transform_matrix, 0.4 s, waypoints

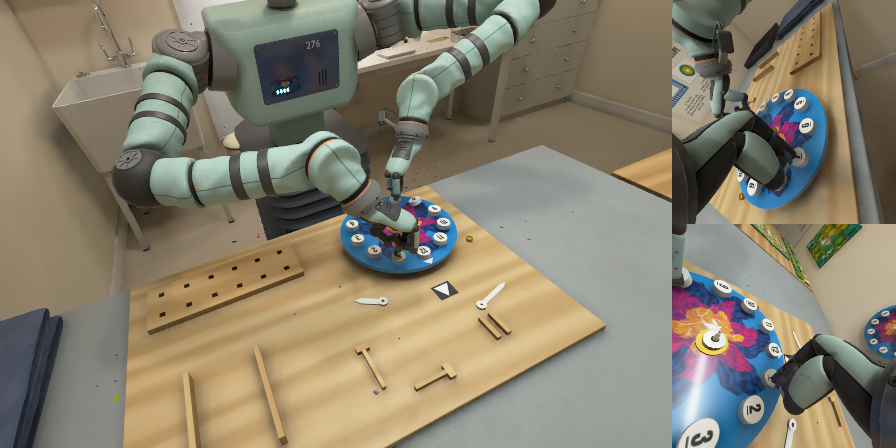R 536 -6 57, 1 1 -100, 64 77 1, 0, tips 18 37 68, 15 37 104, 5 36 63. L 390 79 57, 1 0 -100, -65 76 -1, 0, tips 18 -37 68, 15 -38 104, 5 -37 63. Base. Camera 914 -239 480, -74 25 -62, 40 91 -10
right matrix: -0.766 0.643 0.007 0.536 0.643 0.766 0.007 -0.006 -0.001 0.010 -1.000 0.057; gripper: 0.000; thumb: 0.018 0.037 0.068; index: 0.015 0.037 0.104; middle: 0.005 0.036 0.063
left matrix: -0.761 -0.649 0.011 0.390 -0.649 0.761 -0.003 0.079 -0.006 -0.009 -1.000 0.057; gripper: 0.000; thumb: 0.018 -0.037 0.068; index: 0.015 -0.038 0.104; middle: 0.005 -0.037 0.063
base: 0.000 0.000 0.000

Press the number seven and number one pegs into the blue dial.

right matrix: -0.767 0.642 0.001 0.535 0.642 0.767 0.002 -0.007 0.001 0.002 -1.000 0.045; index: 0.015 0.040 0.104; middle: 0.005 0.037 0.063
left matrix: -0.761 -0.649 0.000 0.388 -0.649 0.761 0.000 0.080 0.000 0.000 -1.000 0.044; thumb: 0.019 -0.038 0.068; index: 0.014 -0.041 0.105
